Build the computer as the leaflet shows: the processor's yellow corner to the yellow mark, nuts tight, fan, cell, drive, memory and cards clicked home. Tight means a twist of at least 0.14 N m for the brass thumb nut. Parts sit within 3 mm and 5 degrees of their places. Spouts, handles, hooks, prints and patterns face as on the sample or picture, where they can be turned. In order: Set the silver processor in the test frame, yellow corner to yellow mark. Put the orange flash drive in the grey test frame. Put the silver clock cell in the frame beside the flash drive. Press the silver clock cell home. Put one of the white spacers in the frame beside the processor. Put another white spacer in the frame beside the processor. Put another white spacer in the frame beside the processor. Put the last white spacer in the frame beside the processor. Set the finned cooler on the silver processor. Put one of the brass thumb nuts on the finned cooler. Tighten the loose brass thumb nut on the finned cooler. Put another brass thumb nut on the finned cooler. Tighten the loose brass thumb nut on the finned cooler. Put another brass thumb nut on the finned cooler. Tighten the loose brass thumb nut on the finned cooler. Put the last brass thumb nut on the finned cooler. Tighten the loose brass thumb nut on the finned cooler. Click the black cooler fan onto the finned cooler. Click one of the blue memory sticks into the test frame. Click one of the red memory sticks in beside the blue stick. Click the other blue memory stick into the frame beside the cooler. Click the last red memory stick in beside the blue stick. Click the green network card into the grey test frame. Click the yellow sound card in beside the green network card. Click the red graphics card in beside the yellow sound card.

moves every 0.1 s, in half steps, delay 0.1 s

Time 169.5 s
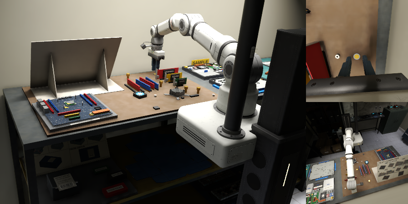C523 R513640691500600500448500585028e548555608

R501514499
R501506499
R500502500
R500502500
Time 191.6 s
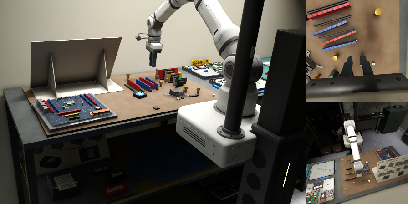C523 R509622660500600499463501593023e548517589

R538526579500502500500
R525536555
R513542530503502500500
R506544511
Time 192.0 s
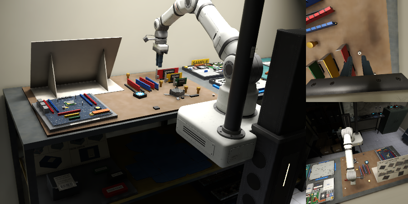C523 R517628677500600499465501594023e552530600

R501536501
R500526500500500500500
R500514500
hold
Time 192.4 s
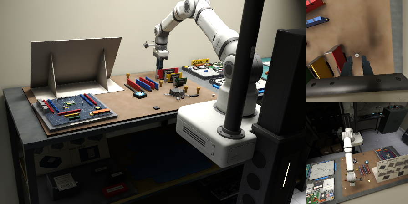C523 R518636678500600500465500594023e551534602

hold
hold
R499506499
R499514499
R500524500
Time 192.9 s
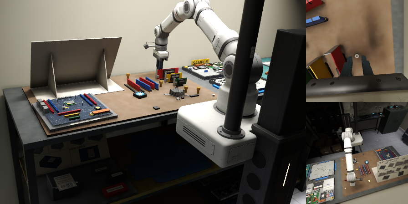C523 R518637678500600500465500594023e551535602

R500530500
R500524500
R500514500
hold
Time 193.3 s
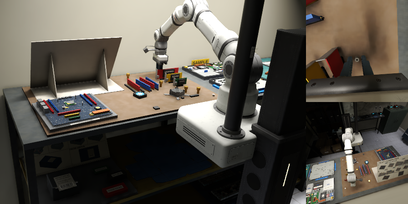C523 R518643678500600500465500594023e550538603

R501504499
hold
R500500500
R500498500500500500486
